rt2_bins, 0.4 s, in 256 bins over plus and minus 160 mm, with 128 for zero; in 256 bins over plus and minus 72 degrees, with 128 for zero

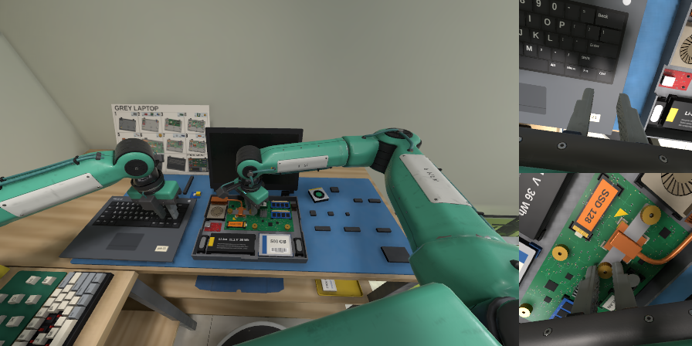R 502 -75 841, 0 0 -100, 86 51 0, 17. L 500 178 897, -1 -1 -100, -25 -97 1, 28. Base. Camera 137 -19 1336, 73 -17 -66, -23 -97 0

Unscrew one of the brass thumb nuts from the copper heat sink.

0 128 128 128 128 128 214 255 128 128 128 128 128 128 190 128 128 128
